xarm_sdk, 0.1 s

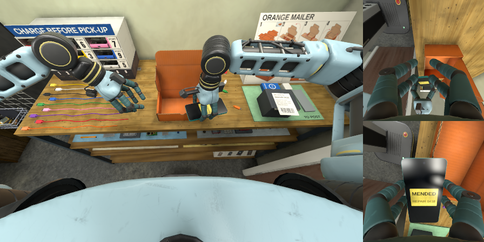R 389 -91 949, 0 -1 -100, 97 24 0, 69, tips 19 -41 131, 19 44 131, -19 43 131, -19 -42 131. L 385 150 1001, 1 -50 -87, 100 2 0, 22, tips 19 19 131, 19 -19 131, -19 -19 131, -19 19 131. Base. Camera 118 -1 1351, 48 -1 -88, -2 -100 0
right.set_servo_cartesian([389.3, -90.9, 949.5, -179.8, 0.8, 103.7])
right.set_gripper_position(522)
right.move_thumb(19.0, -41.1, 130.5)
right.move_index(18.6, 43.7, 131.4)
right.move_middle(-18.6, 43.4, 131.1)
right.move_ring(-18.6, -41.6, 131.2)
left.set_servo_cartesian([384.5, 149.6, 1000.9, 179.8, 30.1, 90.9])
left.set_gripper_position(164)
left.move_thumb(19.0, 19.1, 131.2)
left.move_index(18.6, -18.6, 130.8)
left.move_middle(-18.6, -19.2, 131.3)
left.move_ring(-18.6, 18.8, 131.1)
base.move(0.0, 0.0, 0.0)

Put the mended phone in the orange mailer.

right.set_servo_cartesian([423.7, -29.5, 946.0, -180.0, -0.1, 94.7])
right.set_gripper_position(408)
right.move_thumb(18.9, -20.0, 127.4)
right.move_index(18.6, 11.5, 125.5)
right.move_middle(-18.6, 10.1, 125.0)
right.move_ring(-18.6, -10.5, 125.3)
left.set_servo_cartesian([384.6, 150.1, 1001.1, 179.7, 30.2, 90.8])
left.set_gripper_position(166)
left.move_thumb(19.1, 19.2, 131.2)
left.move_index(18.6, -19.0, 130.9)
left.move_middle(-18.6, -18.9, 131.1)
left.move_ring(-18.6, 18.9, 131.1)
